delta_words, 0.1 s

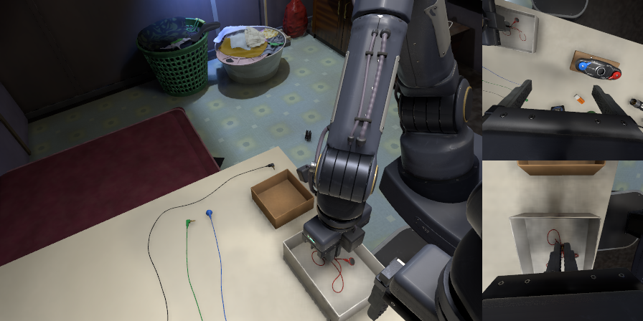R 106 587 306, 0 100 0, 83 0 56, 5. L 138 372 79, 0 100 0, 59 0 -81, 110. Camera 1421, -8 72 69, 99 11 0

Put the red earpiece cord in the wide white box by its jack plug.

R down 11 tipaway 0 close 5 L right 0
